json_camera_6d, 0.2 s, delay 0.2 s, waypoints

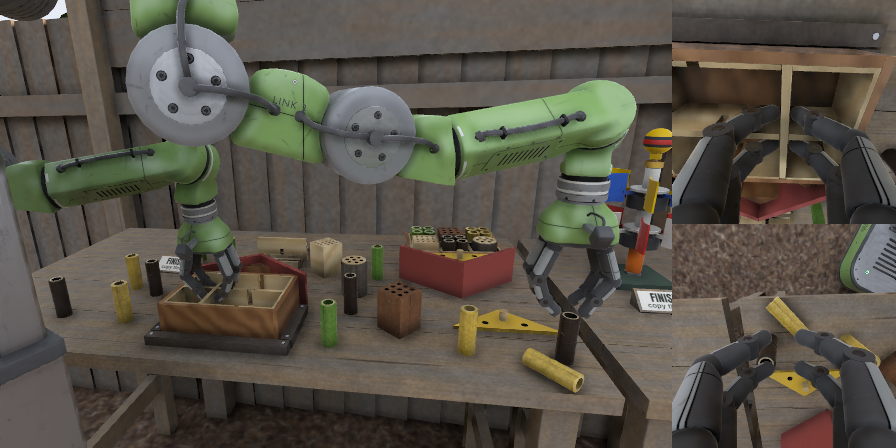R 328 110 586, 2 96 29, -99 -2 16, 22, tips 18 -19 147, 18 19 146, -18 19 146, -18 -19 146. L -229 126 779, 5 91 40, -99 -1 16, 10, tips 18 14 147, 18 -12 147, -18 -12 147, -18 13 147. Base. Camera 404, -2 -96 -29
{"right": {"position": [0.328, 0.110, 0.586], "rotation": [-0.164, 0.288, -0.943, -0.986, -0.025, 0.164], "gripper": 0.022, "thumb": [0.018, -0.019, 0.147], "index": [0.018, 0.019, 0.146], "middle": [-0.018, 0.019, 0.146], "ring": [-0.018, -0.019, 0.146]}, "left": {"position": [-0.229, 0.126, 0.779], "rotation": [-0.150, 0.403, -0.903, -0.987, -0.011, 0.159], "gripper": 0.010, "thumb": [0.018, 0.014, 0.147], "index": [0.018, -0.012, 0.147], "middle": [-0.018, -0.012, 0.147], "ring": [-0.018, 0.013, 0.147]}, "base": [0.000, 0.000, 0.000]}

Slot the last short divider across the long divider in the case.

{"right": {"position": [0.328, 0.111, 0.587], "rotation": [-0.164, 0.288, -0.943, -0.986, -0.025, 0.164], "gripper": 0.022, "thumb": [0.018, -0.019, 0.147], "index": [0.018, 0.019, 0.147], "middle": [-0.018, 0.019, 0.146], "ring": [-0.018, -0.019, 0.146]}, "left": {"position": [-0.229, 0.120, 0.778], "rotation": [-0.090, 0.398, -0.913, -0.995, 0.011, 0.102], "gripper": 0.014, "thumb": [0.018, 0.015, 0.147], "index": [0.018, -0.015, 0.147], "middle": [-0.018, -0.016, 0.147], "ring": [-0.018, 0.015, 0.147]}, "base": [-0.001, 0.000, 0.000]}
